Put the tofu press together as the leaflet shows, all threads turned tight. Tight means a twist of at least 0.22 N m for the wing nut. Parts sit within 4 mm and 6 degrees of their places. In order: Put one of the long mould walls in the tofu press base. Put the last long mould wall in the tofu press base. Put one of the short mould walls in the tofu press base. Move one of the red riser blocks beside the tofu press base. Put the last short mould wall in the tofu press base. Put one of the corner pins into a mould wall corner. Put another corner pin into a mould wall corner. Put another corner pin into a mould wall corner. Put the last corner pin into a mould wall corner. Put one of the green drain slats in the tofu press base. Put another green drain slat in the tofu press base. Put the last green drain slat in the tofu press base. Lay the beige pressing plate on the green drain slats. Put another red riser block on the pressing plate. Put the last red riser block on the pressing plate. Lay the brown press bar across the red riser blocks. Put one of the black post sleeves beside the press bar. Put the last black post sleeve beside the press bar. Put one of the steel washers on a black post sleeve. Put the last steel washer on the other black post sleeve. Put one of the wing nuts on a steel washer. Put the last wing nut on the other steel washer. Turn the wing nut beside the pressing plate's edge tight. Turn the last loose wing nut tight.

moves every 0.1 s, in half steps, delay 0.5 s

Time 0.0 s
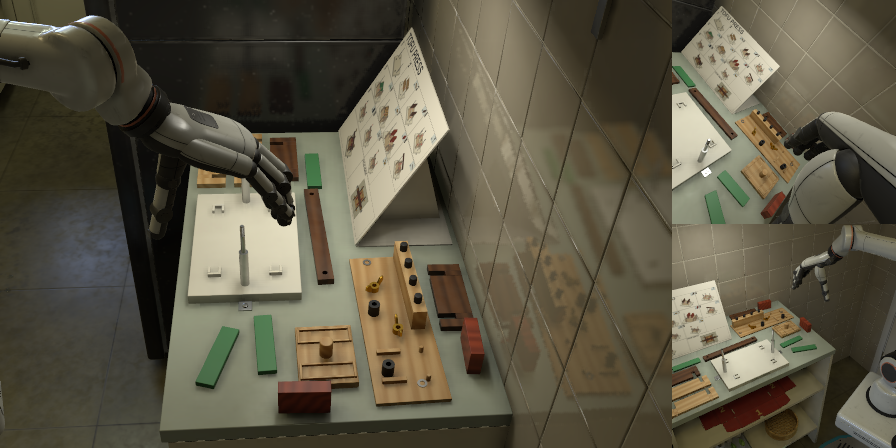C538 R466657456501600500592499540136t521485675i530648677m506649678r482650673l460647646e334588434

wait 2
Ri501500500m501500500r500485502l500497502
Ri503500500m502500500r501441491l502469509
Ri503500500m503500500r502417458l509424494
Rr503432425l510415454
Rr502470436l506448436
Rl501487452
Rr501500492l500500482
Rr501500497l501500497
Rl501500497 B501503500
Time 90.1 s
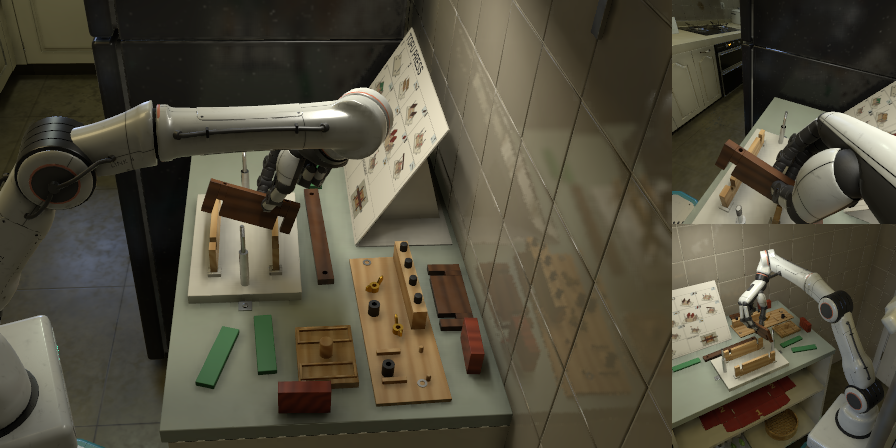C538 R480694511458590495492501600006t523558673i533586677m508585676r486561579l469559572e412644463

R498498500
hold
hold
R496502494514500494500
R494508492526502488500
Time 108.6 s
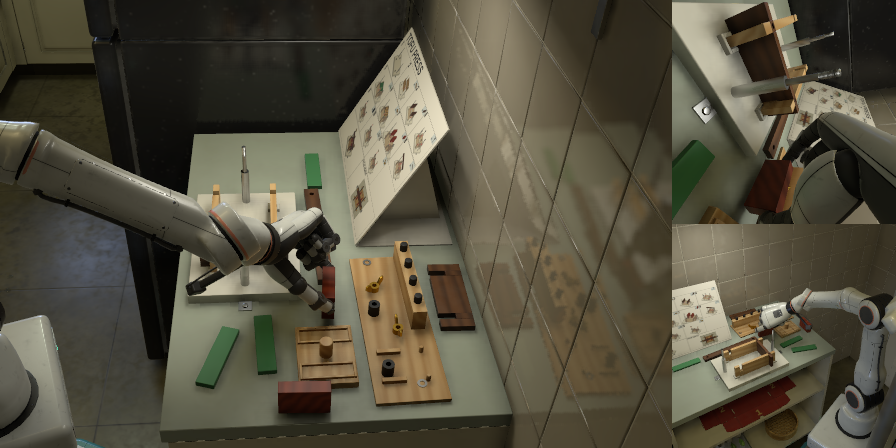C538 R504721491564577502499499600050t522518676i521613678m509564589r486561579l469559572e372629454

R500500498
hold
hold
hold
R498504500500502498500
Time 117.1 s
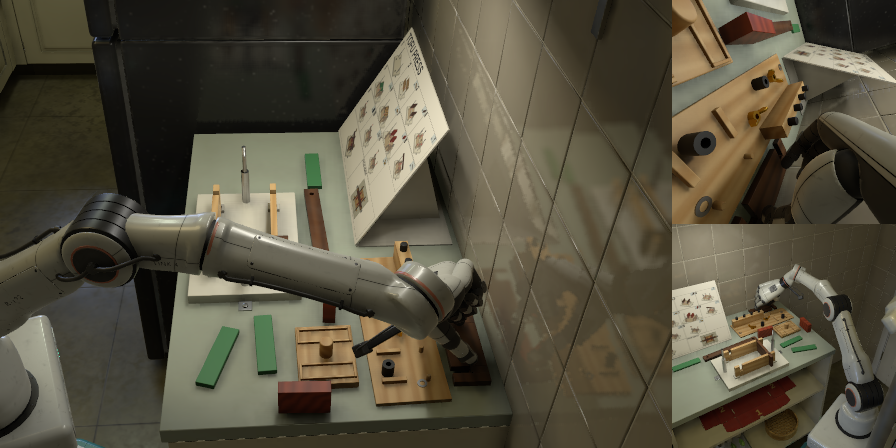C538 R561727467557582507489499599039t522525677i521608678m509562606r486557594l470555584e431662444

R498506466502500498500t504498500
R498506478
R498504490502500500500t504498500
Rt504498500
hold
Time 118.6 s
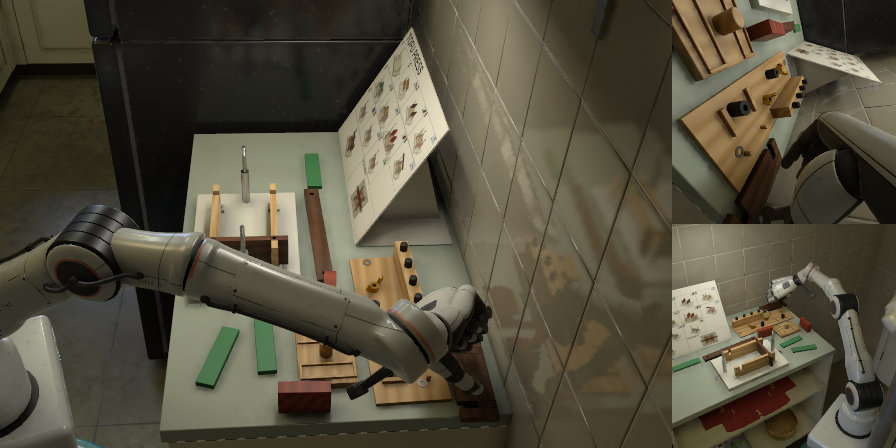C538 R561723450564577508491497600041t524523677i521608678m509562606r486557594l470555584e428661437

hold
hold
hold
R498496502
R496496502
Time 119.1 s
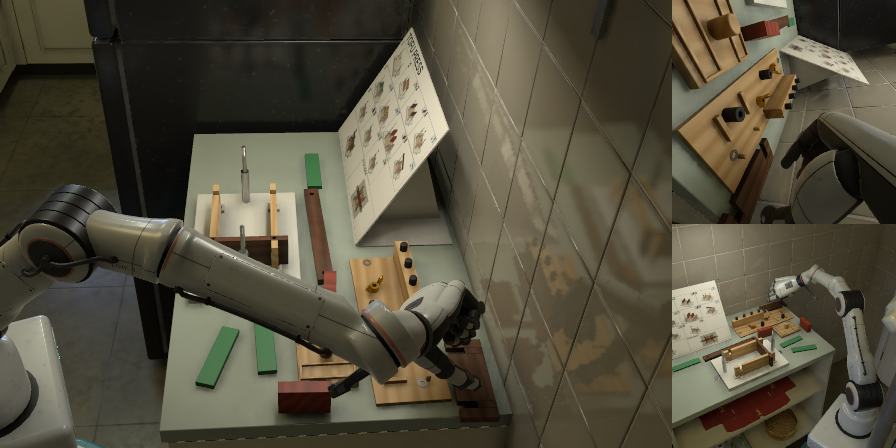C538 R559719449568573507496495600039t522524677i521608678m509562606r486557594l470555584e422653438

hold
hold
hold
Rt499498501i500505500m500501501
R498498502t499480501i500525496m499507517r499501507l500500502
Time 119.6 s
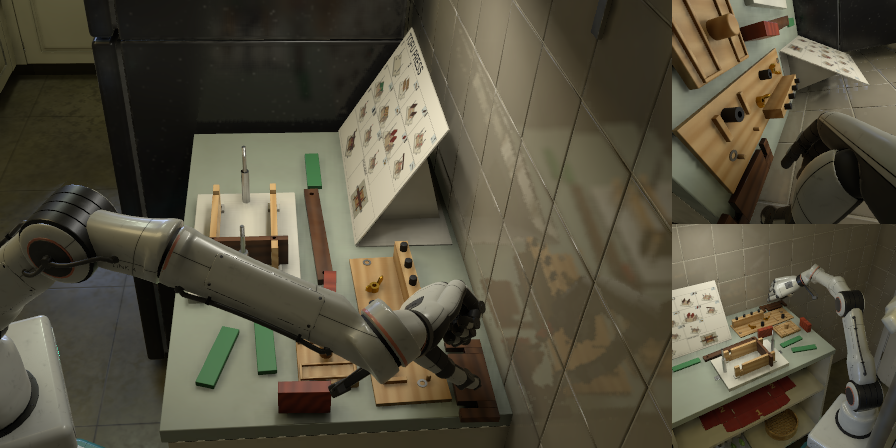C538 R559719449568573507496495600039t522524677i521608678m509562606r486557594l470555584e422653438

Rt499454495i503550487m497540546r497515539l501499521
Rt500438481i507563474m496586548r494563563l495529557
Rt501448475i508543479m498608522r494613543l488589553
Rt500470478i505520487m500580495r496607507l484617510
Rt500488488i502510492r503562485l487588474
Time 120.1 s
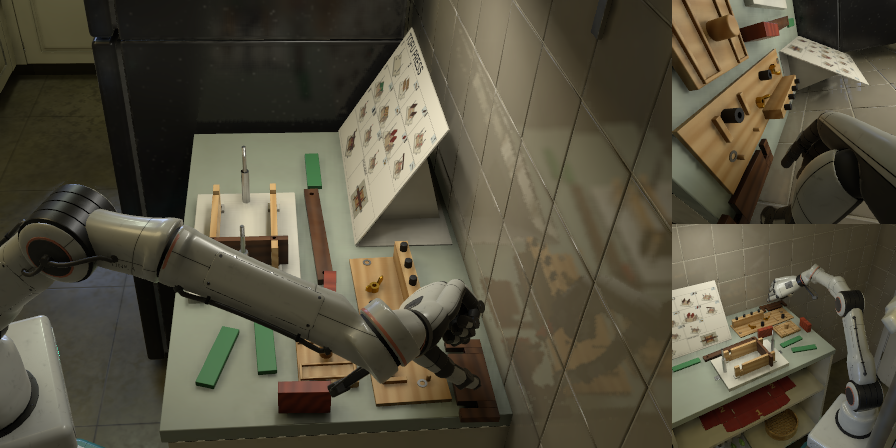C538 R559719449568573507496495600043t521523677i521612678m509562607r486557594l470555585e421653438

Rt500495494m501512494l498538471
Rm500504498r502507495l502510487
R500500500t500506503i500493507m500496506r500496506l506491510
R506508504t500510509i500488512m500489512r500490511l504488513
R510514506t500512512i500488512m500488512r500489512l502488512
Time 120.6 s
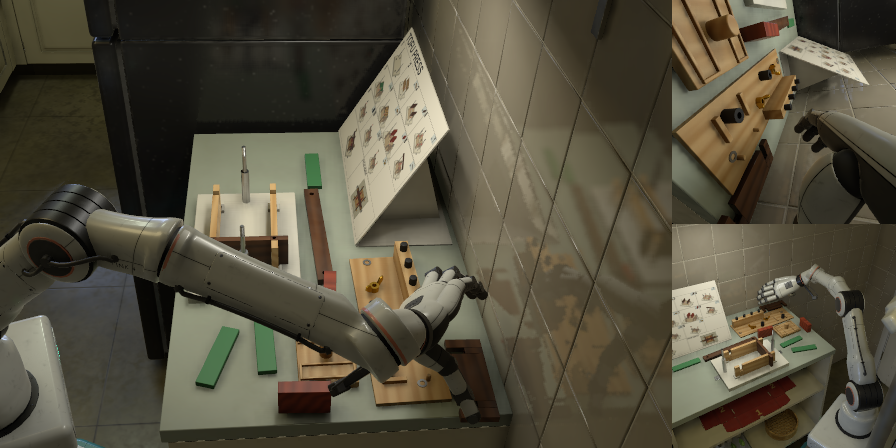C538 R559719449568573507496495600136t521449651i530680651m505681650r480679648l454669629e421653438

R510514506t500512510i500488511m500487511r500488511
R510512504t500511507i500495505m500489509r500495505
R510512506t500509505i500494505m500495505r500494505
R510514506t500504503i500497501m500500499
R508512506t500503502i500491504m500498500r500497502
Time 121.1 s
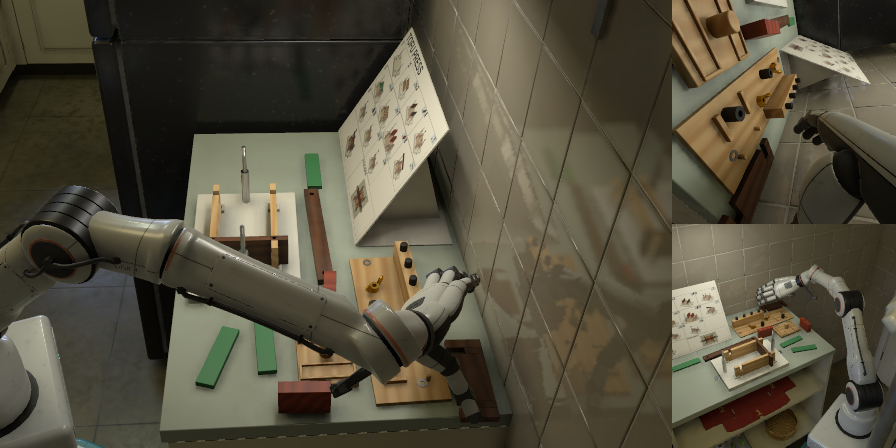C538 R560720450568573507496495600136t522455656i530675657m506677658r482676653l460665632e422654438

R506506504t500494496i500498501m500498501
Rt500497497m500498502
Rt500501500i500503499m500501500
Rt500513505i500494502m500496501
Rt500502501i500501500m500500501
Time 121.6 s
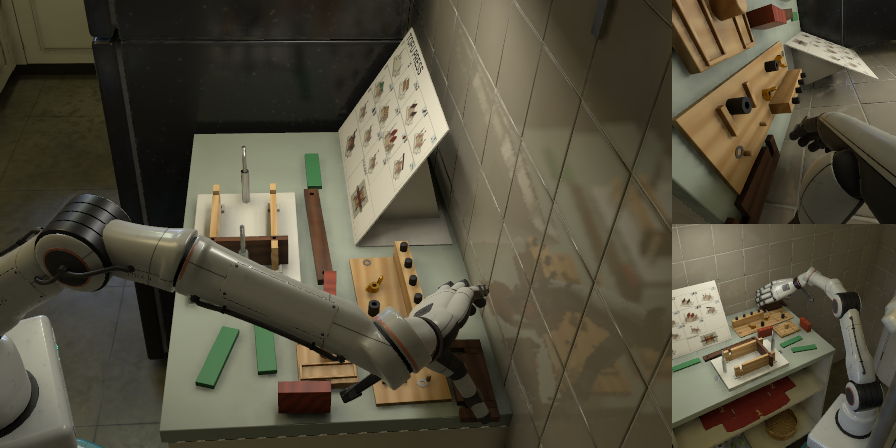C538 R563725451568573507496495600136t522469667i530664666m506667666r482666663l460660637e425657438

Rt500504502i500499501m500499501
Rt500495498i500504499m500502500
R498502500t500494497i500504497m500503498r500502498l500504497
R500512498500502500500
R500518496
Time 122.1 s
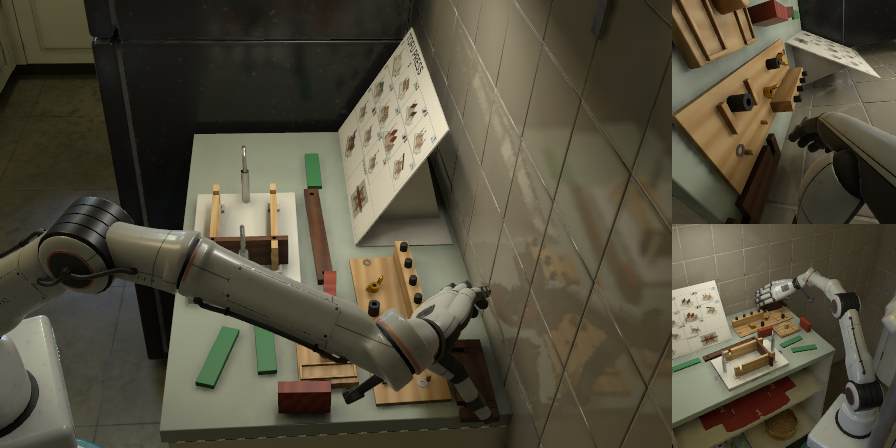C538 R564725452568573507496495600136t522474667i530660668m506663668r482665663l460660637e426658438

R500518496498502500500i500501500
R500512498498502500500
R498510502
R498510502
R498510500
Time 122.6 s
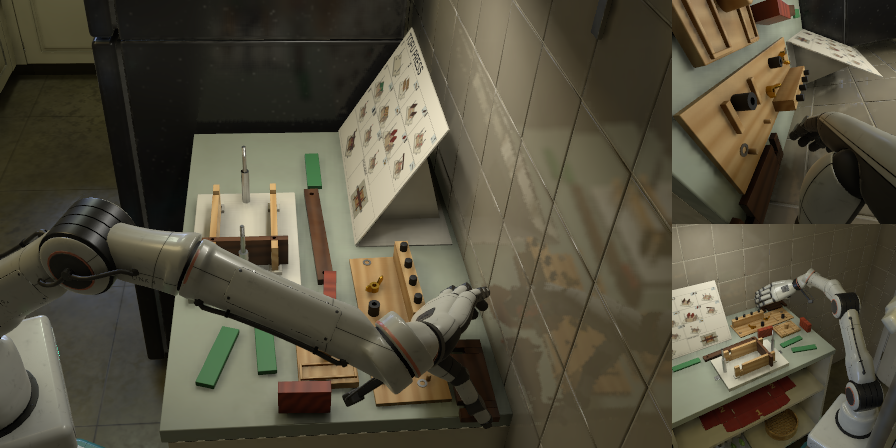C538 R564728451568573506497495600136t522467664i530666665m506666667r482667661l460663634e427658438

R496506500t500504503i500496503m500496503r500496503l500497503
R494500500t500504502i500496502m500498501
R494496500t500501501i500497502m500498501r500499501l500498501
R496494500502500500500t500505503i500494504m500494504r500495504l500495504
R496494500t500509506i500489507m500489508r500490507l500490507
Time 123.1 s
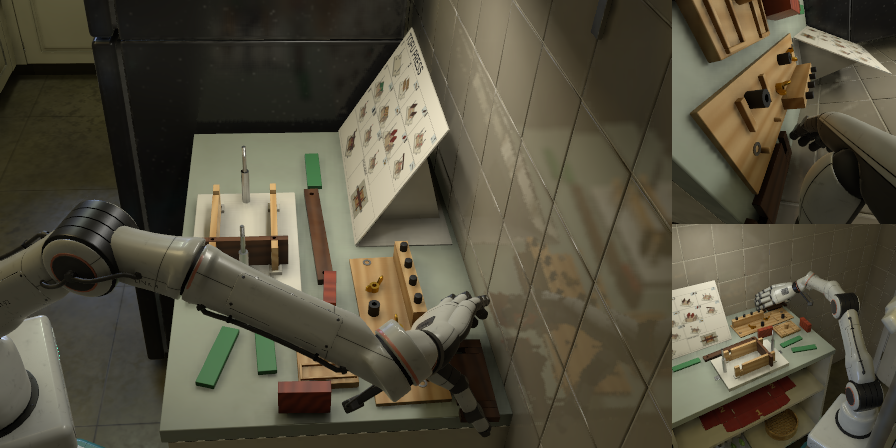C538 R565732451568573505498496600136t522467664i530666666m506667667r482667661l460664634e427659438

Rt500510507i500495504m500490507r500493505
Ri500495503m500495503r500494503l500495503
Rt501499498i500497501m500500499r500495502l500497502
Rt502506499i500491502m500499498
Rt501508500i500491502
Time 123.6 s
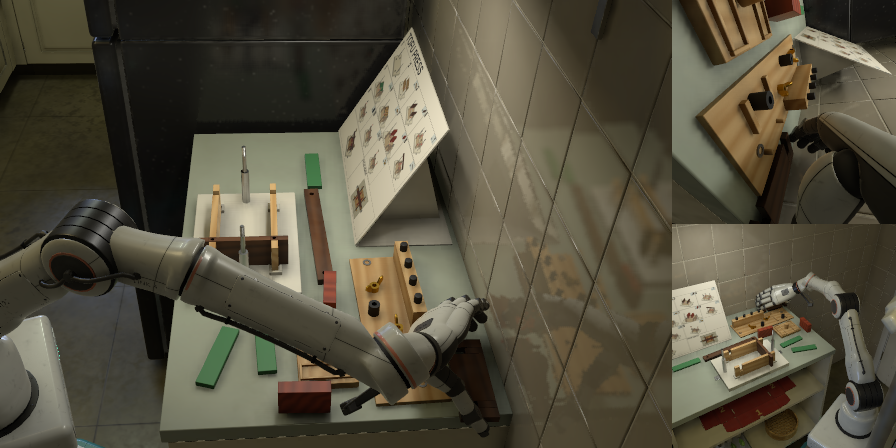C538 R564732451568573505498495600136t521472668i530660670m506661671r482662666l460658638e427659438

Rt500514503i500491503m500497500
R498494500t499514503i500489504
R498486500i500484506m500496502r500499501l500498501
R496478500t500510502i499479507m500496502r500497501l500498502
R494474500t500509502i499478507m500496502l500498502
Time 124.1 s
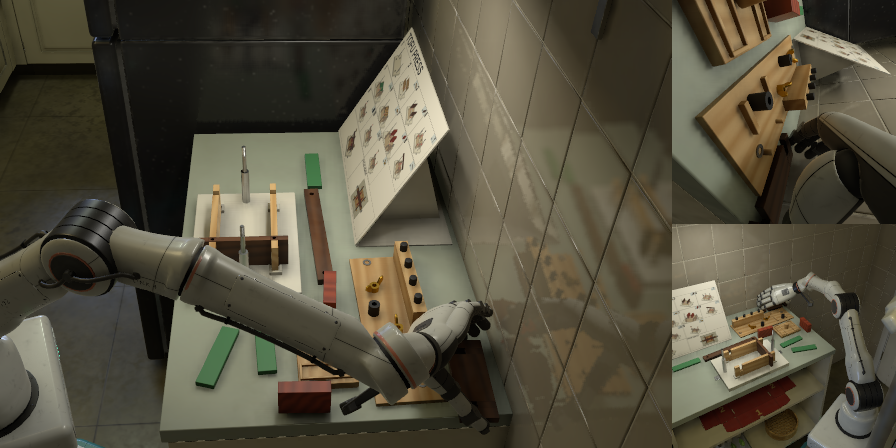C538 R564732451568573506498495600136t522477670i529654673m506653674r482652671l460649644e427659438

R494478502t500510502i501490503m500497501r500497501l500498501
R494472502t500511504i501496502m500498501r500502499l500498501
R494474500t500488499i501513496m500506499r500505498l500504498
Rt500484498l500505497
Rt500485497i500511497
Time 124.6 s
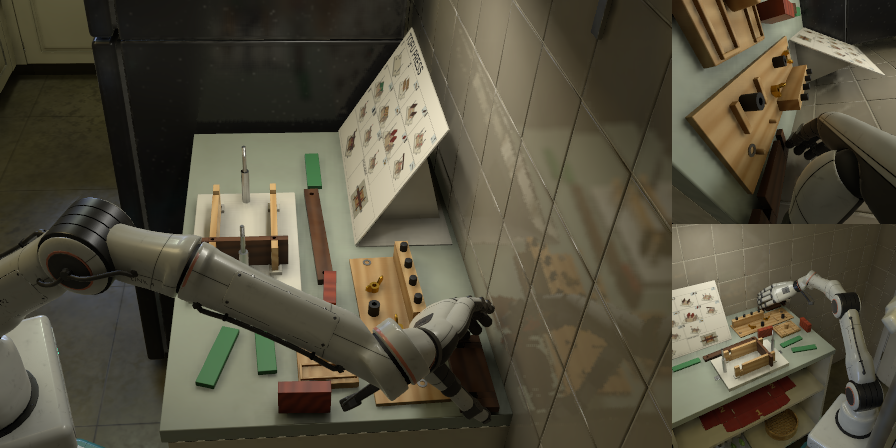C538 R563728451568573506498494600132t522491674i529641678m506647676r482649672l460647646e426658438

Rr500501500l499505497
Rl499505497
R498498502t500496498i500503498m500504498r500504498l500505497
R498502508498502500500t500489494i500513493m500510494r500509494l500511492
R498506514t498487492i500514491m500513491r500513491l500511492
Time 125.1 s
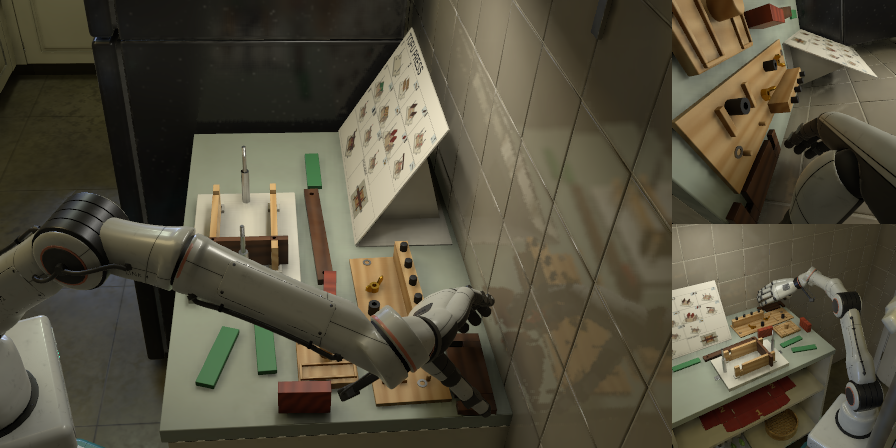C538 R563724451568573506498495600136t522484674i530650675m506652676r482653671l461645647e425657438

R498506514498502498500t499491494
R500506508t496496497i500502497m500505497
R502506506t501499499i500500499
R502508504498500500500
R500506502t502500499
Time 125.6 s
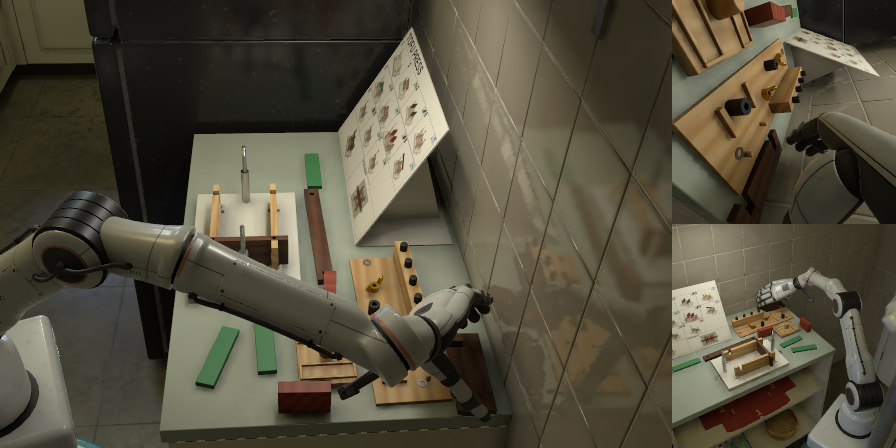C538 R563725452568573504498495600136t522473670i530661671m506659672r482660667l462651643e425656438

R498506500
R498512500
R498516500
R498516500
R498510498
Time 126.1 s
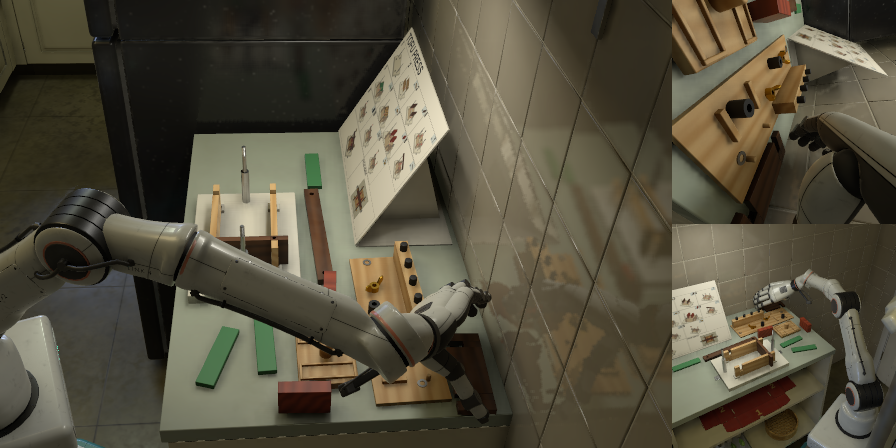C538 R564727453568573503499497600136t521468665i530666666m506667667r482667661l462653642e425656440

R498506494
R498502488
R498500484
R498498486t500503502i500496503m500496503r500496503l498507495
R496498492t500502502i500498501m500499500
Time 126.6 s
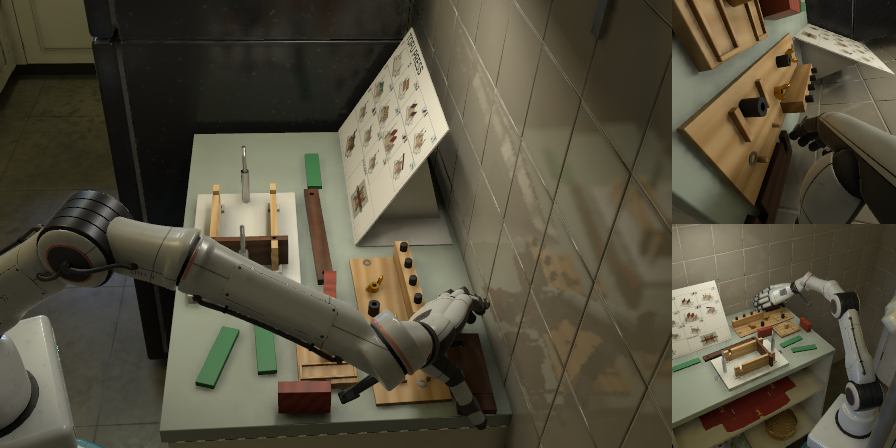C538 R564731453568573503499497600136t521468664i530666666m506667667r482667661l462653642e426657439

R496500496t500505502i500496501m500499500r500494504l498503498
R496500498t501510504i500494502m500497501r500499501l499502498
R496500500502500500500t500510504i500494503
Rt500507503
Rt500504501
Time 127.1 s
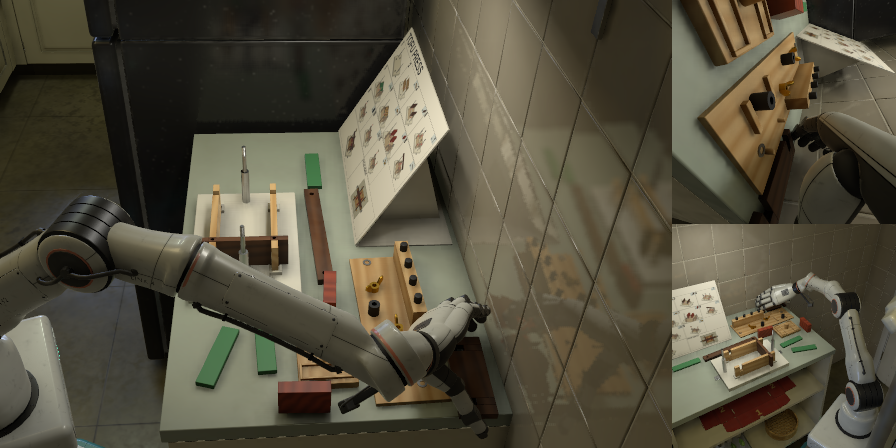C538 R564732450569573503499497600136t521469665i530664667m506664668r482665663l461656640e426658438

Rm500499501r500495503l499499501
Rt500501501i500497502r500494504
Rt500499500i500498501m500499501l499499501
Rt500498500
R498498502t501502501i501497502m500499501r500499501
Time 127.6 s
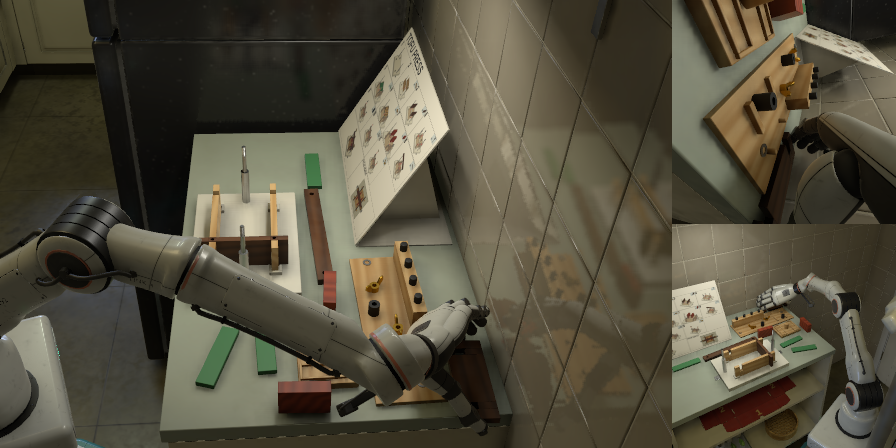C538 R563733450568573504499496600136t521479670i529659669m506661669r482663665l461655640e426658438

R496496504t500505502i501496502m500498501
R496496504500500500500t500506502i501495502m500497501r500498501l500498501
Rt500506502i500494503r500498501
Ri500493503m500498501r500498501l500498501
Ri499492503m500498501r500498501
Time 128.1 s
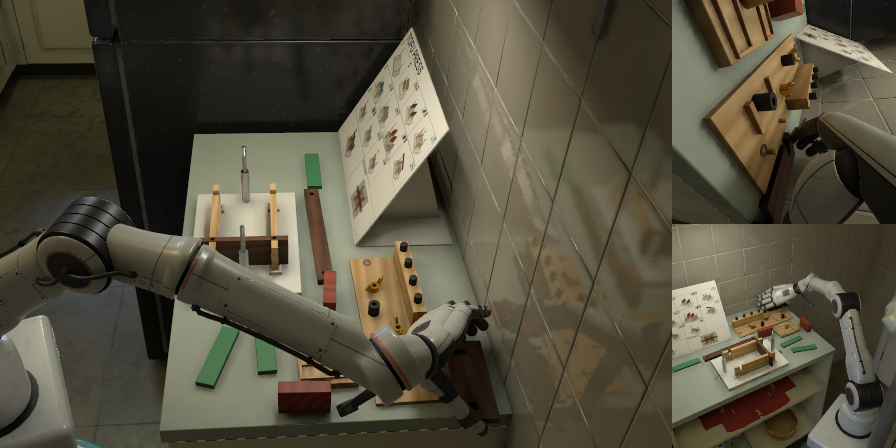C538 R563733450568573504499496600136t521478670i529658670m506660670r482657669l460654641e426658438

Ri500491503m500498501l500499501
Rt501505501m500498501r500498501l500499501
Ri500491504
hold
hold
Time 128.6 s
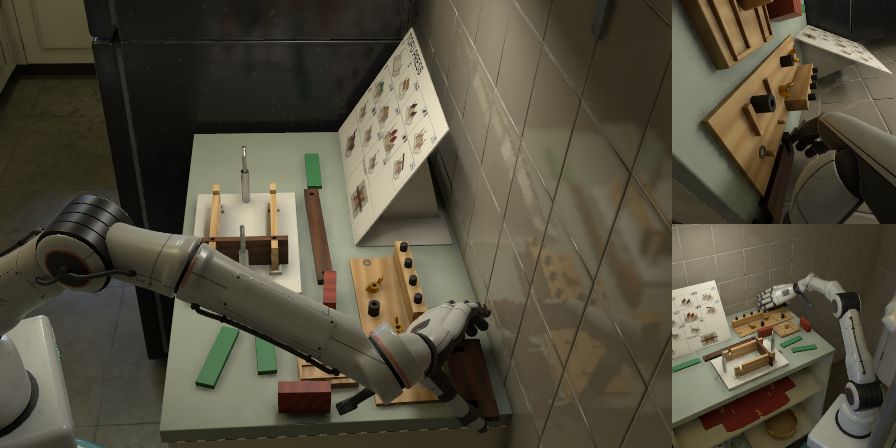C538 R563732450568573504499495600136t521482672i530659671m506657672r483655670l460651643e426658438

R498496500
R498492500
R498486500
R498484500
R498480500t500504502i499489504m500499501l500499501
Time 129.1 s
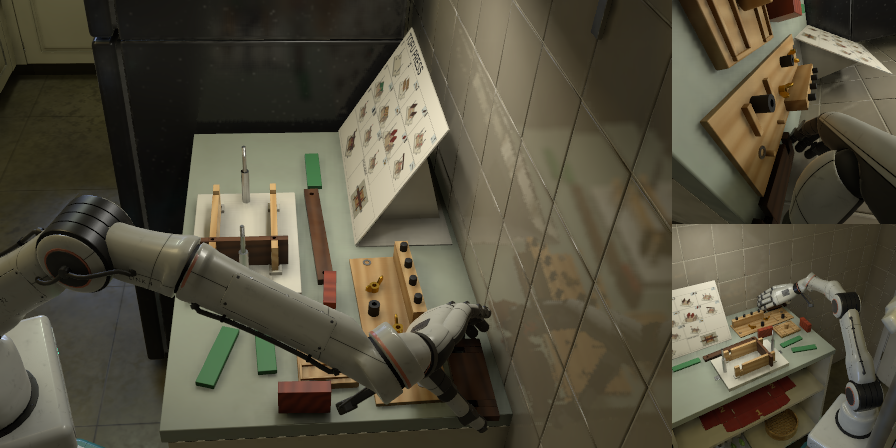C538 R563732450568573504499495600136t521482672i530660671m506654673r483652671l460650644e426658438

R496476500
R496474502t499506502i501496502r500499501
R496470502t500505501i501499500m500498501r500501499l500502499
R496468500t500492498i501506498m500503500
R496470500t500491498i500505498
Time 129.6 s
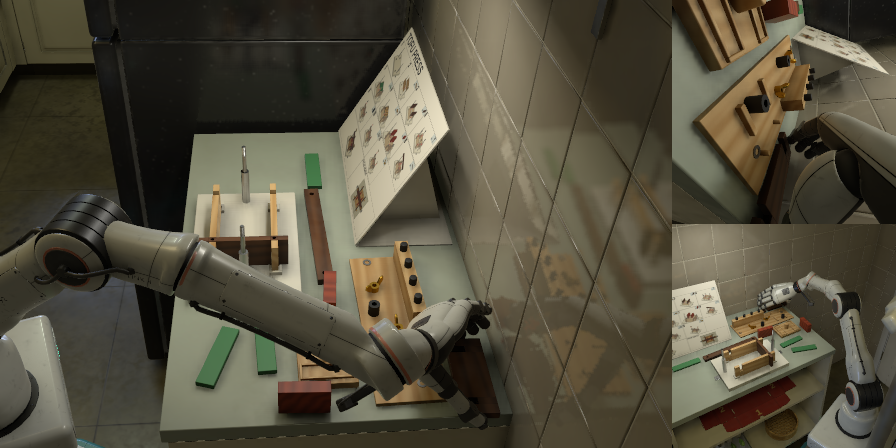C538 R563730450568573504499495600136t522483672i529657672m506654673r483652671l460650644e425657438

R496480500t500496501i500496503m500496503r500497502l500498502
Rt500499500i500499501m500497502r500500501l501500500
Rr500501500l500500499
Rt500498499m500501499l500502498
Rt500493496i500507496m500507496r500507496l500506496
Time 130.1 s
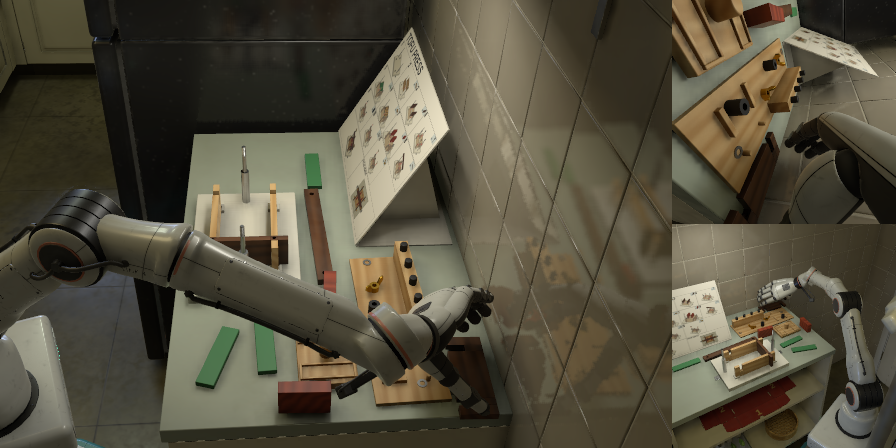C538 R563723450568573504499495600136t522484674i530652674m506655674r483653671l460650644e424655438

Rt500488493i500512492m500512492r500512492l500511493
Rt504486492i500514491m500513491r500511491l499516488
Rt500491494r500508493
Rt496497497i500504497r500504497l499506495
Rt497500498l500503497
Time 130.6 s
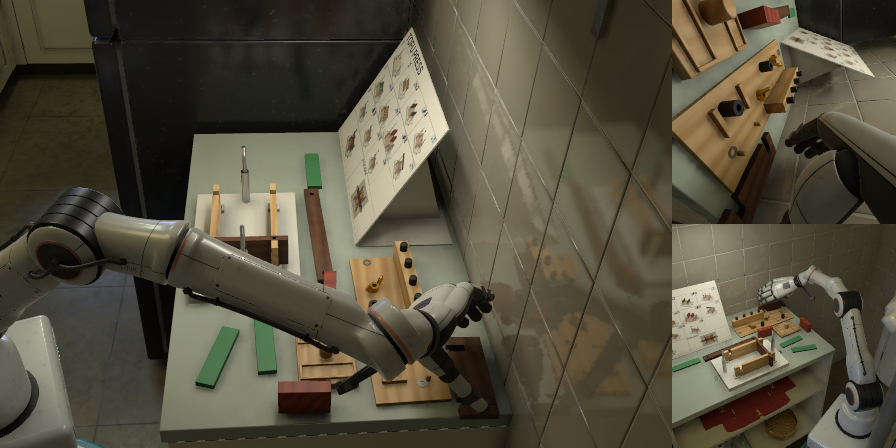C538 R562721450568573504499495600136t521481673i530652675m506653676r483654671l461647646e423655438

R494508502
R488524506
R486532508t502499500
R488528508
R492524504
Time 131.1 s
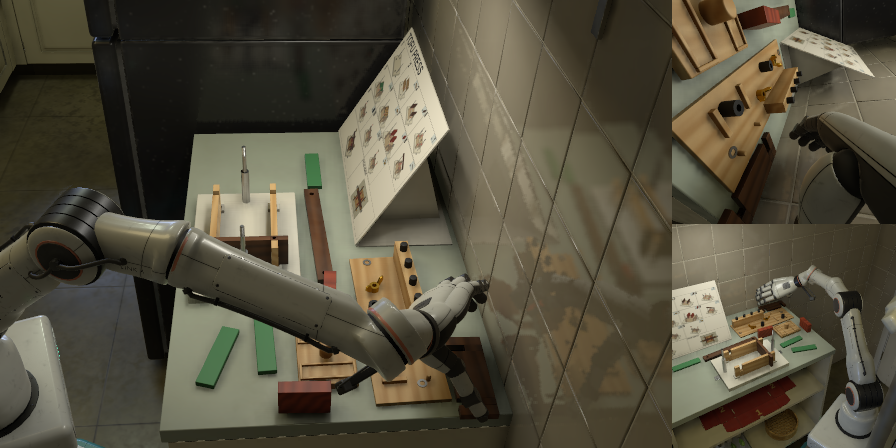C538 R562721450568573504499495600136t520467664i530667665m506667666r482667661l460662635e423655438

R494520502
R496516500
R498512500
R498508500
hold
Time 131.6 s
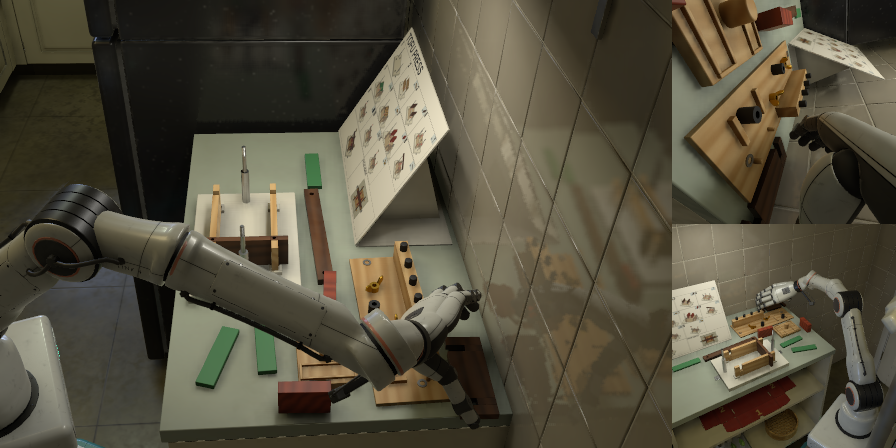C538 R560728451568573504499496600136t521466664i530667665m506667666r482668661l461661636e423654439

hold
Rt500504503i500496504m500496504r500496503l499494505
Rt500510507i500490507m500490507r500490507
Rt500512508i500487509m500488509r500488508l499494504
Ri500493504m500494503r500490507l500494504
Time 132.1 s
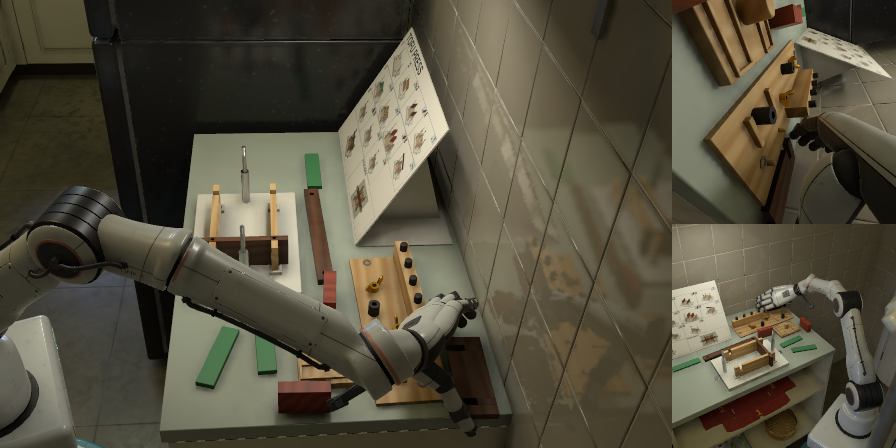C538 R560732451568573504499496600136t521466664i530667665m506667666r482668661l461661636e423655439

Rt500505503i500500499m500495503r500496503
Rt501497496i500496501m500499500r500495503l500495504
Rt501500497i500493503m500498500
Rt501504499i499490504m500498500
Rt500507502i500494503
